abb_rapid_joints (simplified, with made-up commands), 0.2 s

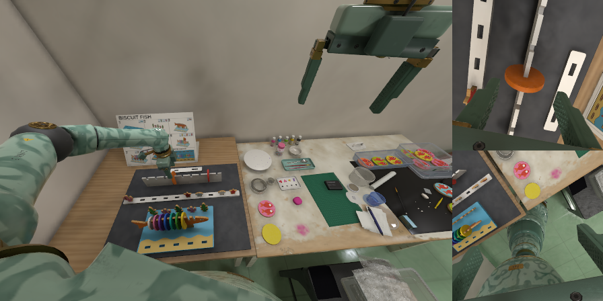R joints 132 26 -100 93 -95 120 -155, 398 -105 594, 0 0 -100, 0 -100 0, 110. L joints 75 53 -108 75 106 -67 -26, 465 398 129, 0 0 -100, 94 34 0, 63. Torso joints 482. Base. Camera 106 22 721, 67 18 -72, 26 -96 0
T_ROB_R: MoveAbsJ [132.3,26.3,-99.7,92.6,-94.8,120.2,-155.5], v10, fine, tool0;
T_ROB_R: g_MoveTo 110.0;
T_ROB_L: MoveAbsJ [75.4,52.6,-108.0,75.3,105.6,-67.3,-26.3], v10, fine, tool0;
T_ROB_L: g_MoveTo 63.2;
Set_torso [482.3];
Set_base [0.0,0.0,0.0];

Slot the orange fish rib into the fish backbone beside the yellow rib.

T_ROB_R: MoveAbsJ [132.2,26.2,-99.7,92.6,-94.8,120.2,-155.5], v10, fine, tool0;
T_ROB_L: MoveAbsJ [75.3,52.6,-108.1,75.5,105.0,-67.1,-26.0], v10, fine, tool0;
Set_base [0.0,-0.1,0.0];
